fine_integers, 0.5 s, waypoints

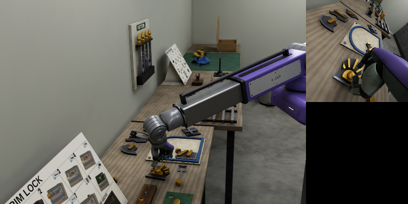R 694 114 56, 12 1 -99, -47 -88 -7, 8, tips 17 28 104, 18 66 105, 6 36 87, -9 31 78, -18 32 70. Base. Camera 810 1298 716, -9 -94 -32, -99 10 -4
69369,11389,5601,-30057,7518,-1819,834,1716,2788,10351,1772,6639,10479,617,3606,8695,-868,3148,7834,-1796,3209,7004,0,0,0

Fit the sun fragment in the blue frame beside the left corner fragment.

69380,11384,1882,-30748,7508,42,802,1767,2832,10328,1771,6733,10492,610,3599,8689,-865,3082,7727,-1752,3199,7103,1,0,0
